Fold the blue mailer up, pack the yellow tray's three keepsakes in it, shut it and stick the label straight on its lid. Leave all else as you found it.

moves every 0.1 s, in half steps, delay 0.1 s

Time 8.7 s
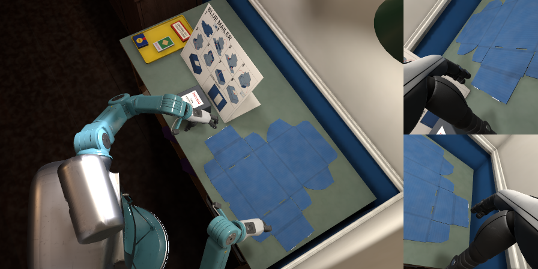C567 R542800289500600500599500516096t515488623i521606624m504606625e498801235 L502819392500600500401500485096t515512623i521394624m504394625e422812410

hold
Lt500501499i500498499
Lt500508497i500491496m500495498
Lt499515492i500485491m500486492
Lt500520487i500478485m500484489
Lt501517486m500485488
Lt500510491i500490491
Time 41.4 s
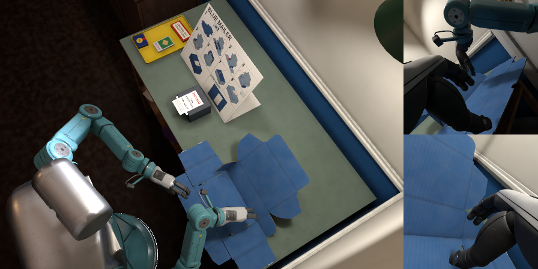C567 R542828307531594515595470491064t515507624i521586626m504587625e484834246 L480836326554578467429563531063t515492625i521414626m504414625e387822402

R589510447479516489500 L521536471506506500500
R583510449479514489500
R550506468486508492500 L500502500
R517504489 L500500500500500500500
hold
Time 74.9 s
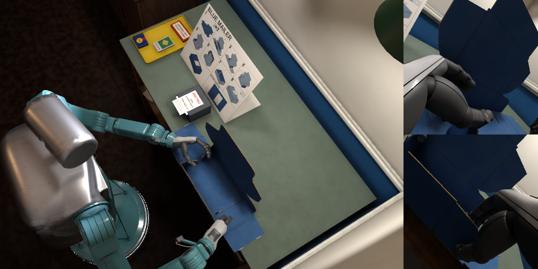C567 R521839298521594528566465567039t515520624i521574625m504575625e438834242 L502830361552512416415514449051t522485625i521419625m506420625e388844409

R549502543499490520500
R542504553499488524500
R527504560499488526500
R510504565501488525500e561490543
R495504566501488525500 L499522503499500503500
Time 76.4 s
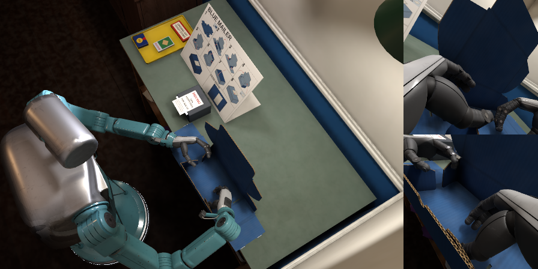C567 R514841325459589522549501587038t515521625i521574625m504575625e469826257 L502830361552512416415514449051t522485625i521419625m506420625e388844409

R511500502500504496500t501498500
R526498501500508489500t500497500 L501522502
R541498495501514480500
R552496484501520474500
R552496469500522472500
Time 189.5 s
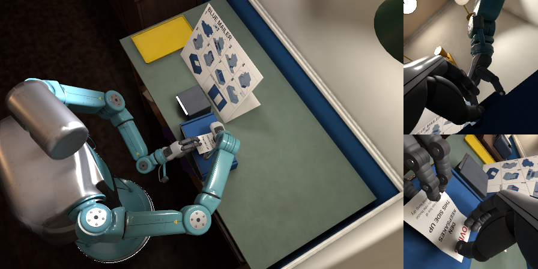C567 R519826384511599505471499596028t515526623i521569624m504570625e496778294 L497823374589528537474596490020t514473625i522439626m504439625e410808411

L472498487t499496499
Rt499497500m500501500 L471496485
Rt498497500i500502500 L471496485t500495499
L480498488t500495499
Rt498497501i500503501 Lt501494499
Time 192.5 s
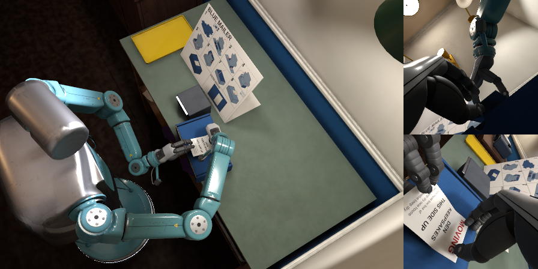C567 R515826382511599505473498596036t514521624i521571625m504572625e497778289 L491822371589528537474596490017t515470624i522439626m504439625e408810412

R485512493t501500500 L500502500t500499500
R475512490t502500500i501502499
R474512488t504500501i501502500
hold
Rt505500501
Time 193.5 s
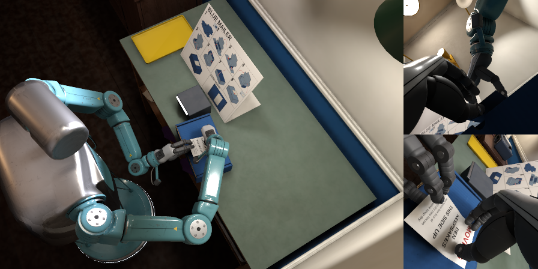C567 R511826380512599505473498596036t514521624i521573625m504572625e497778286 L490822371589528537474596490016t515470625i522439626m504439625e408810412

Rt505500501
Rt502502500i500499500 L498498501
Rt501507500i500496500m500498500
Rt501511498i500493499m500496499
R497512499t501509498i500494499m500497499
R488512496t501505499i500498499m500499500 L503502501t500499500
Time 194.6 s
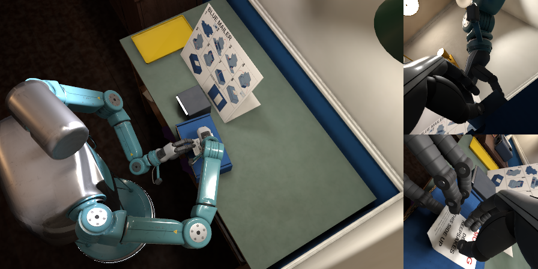C567 R506827378512599506473498596026t514528623i520568624m504571625e496779283 L492821372589528537474596490015t515468624i522439626m504439625e408809412

Rt501496501
L503498501
hold
hold
L500498500
Rt502497501 L497494499
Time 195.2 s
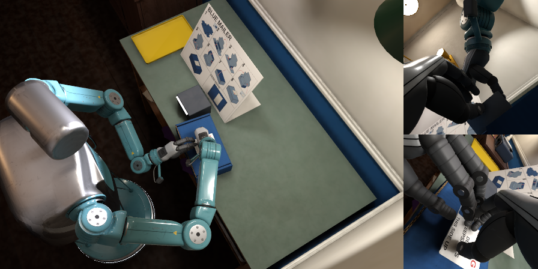C567 R504827378511599506473497596030t513526623i521570625m504572625e496779282 L493819373589528537474596490015t515468624i522439626m504439625e409809413

L497492499
L496492500
Rt502497501 L495490498
L495490498
L495492498
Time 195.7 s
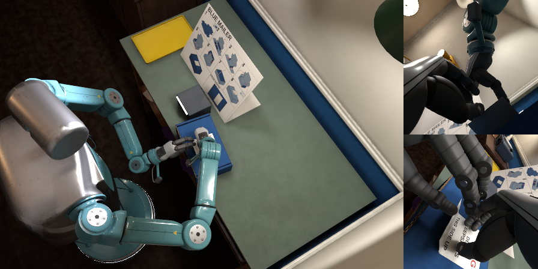C567 R504827378512599506473498596030t513525624i521570625m504572625e496779282 L492817372589528537474596490015t515468624i522439626m504439625e409809414

L495492498
L495494498
hold
hold
L498500505500504500500
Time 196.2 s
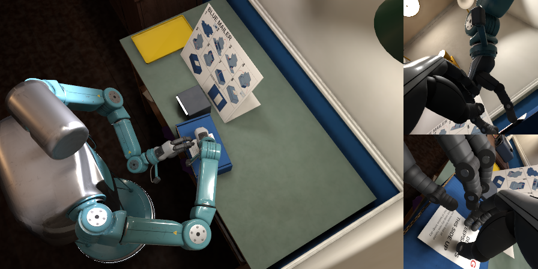C567 R504827378512599505473498596031t513525624i521570625m504572625e496779282 L491815372589528537474596490015t515468624i522439626m504439625e408809414

L478498528499516503500e482484560
L455496556497530508500e459466610
L444492577496536512500e437448633
R497514497 L447488586498534511500e428434630
R486514492 L457484596499528513500e422422615
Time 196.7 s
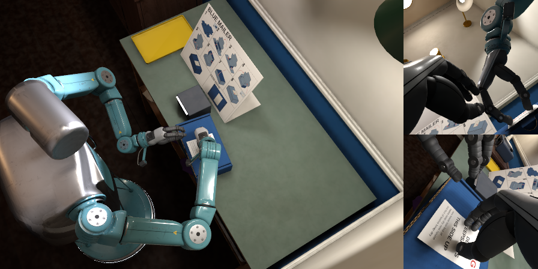C567 R504827378512599505473498596031t513525624i521570625m504572625e496779282 L481814383593534516467594494015t515468624i522439626m504439625e400802434

R475514486 L465480605498520516500e416414600
R465514481 L469476610498516516500e410408584
R461514481 L473478602499514515500e411416564
R459514482 L484486564499510509500
R461514483 L496496523
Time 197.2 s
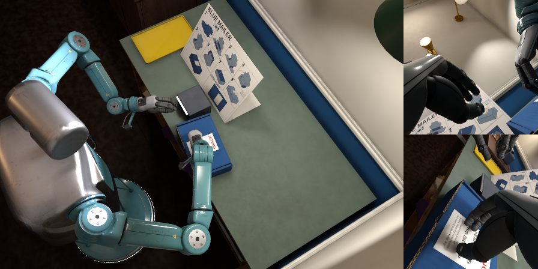C567 R497827375512599506473498596032t512524624i521571625m504572625e496779279 L472809410589547500453589500015t515468624i522439626m504439625e377779459

R476514488
R492514495 L503500501502498499500
R511512502
R530512510
R542512516
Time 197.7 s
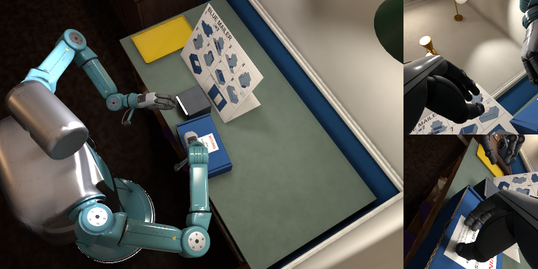C567 R495827374511599505473498596033t516523624i521571625m504572625e495780277 L472809411588547499453588500015t515468624i522439626m504439625e375777461

R549512517
R551512517
R551512517
R551512517e504494526
R551512517
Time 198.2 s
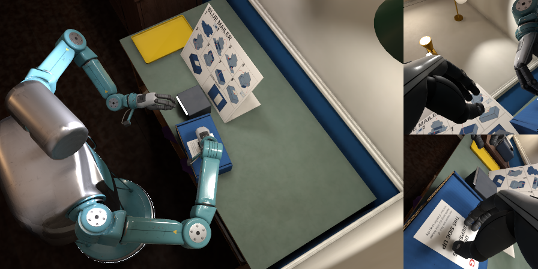C567 R506826379511599505473498596033t519523624i522571625m504572625e496779283 L472809411589547499453589500015t515468624i522439626m504439625e375777461

R549512516
R544512513
R531514509
R516508502
R508480488
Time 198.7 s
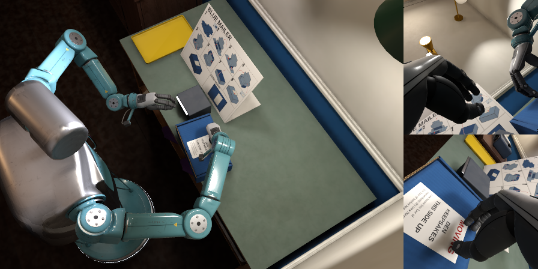C567 R516826382511599504473499596033t519523624i522571625m504572625e497777290 L472809411589547499453589500015t515468624i522439626m504439625e375777461

R509448473
R509438450t499498500i500501500m500501500
R511454427
R513470433
R508488465
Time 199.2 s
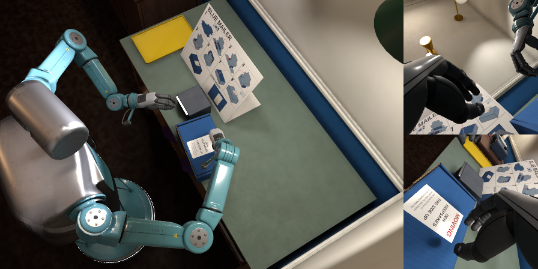C567 R518815370511599505473498596036t516521624i522572625m504572625e498773280 L472809411589547499453589500015t515468624i522439626m504439625e375777461

R502498493
hold
hold
R512476437 L499500498
R520454385
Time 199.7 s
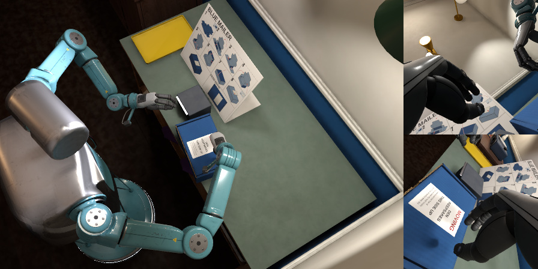C567 R519814366511599505473498596036t515521624i522572625m504573625e498773276 L472809411588547499453588500015t515468624i522439626m504439625e375777461

R514464409 L499500496
R504488466
hold
hold
L499498498
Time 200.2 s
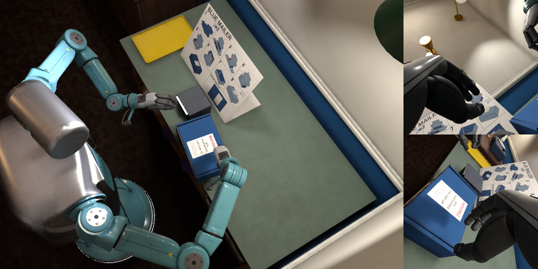C567 R522808352511599505473498596036t515521624i522572625m504573625e495769263 L472809411588547499453588500015t515468624i522439626m504439625e375777460

hold
hold
hold
hold
hold
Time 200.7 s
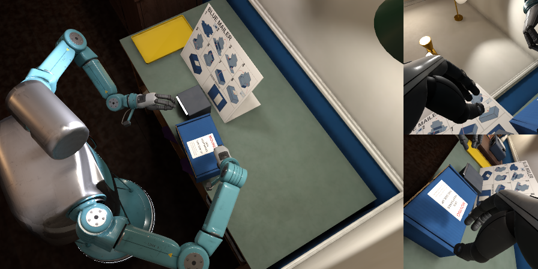C567 R522808351511599505473498596036t515521624i522572625m504573625e495769263 L472809410588547499453588500015t515468624i522439626m504439625e375777461

hold
hold
hold
hold
hold
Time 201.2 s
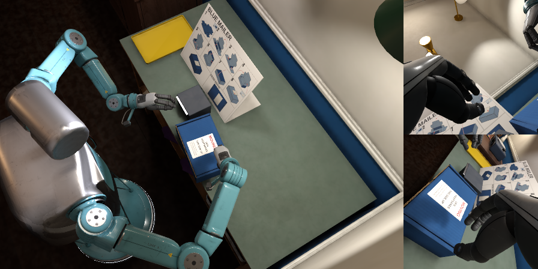C567 R522808351511599505473498596036t515521624i522572625m504573625e495769263 L472809410588547499453588500015t515468624i522439626m504439625e375777461

done
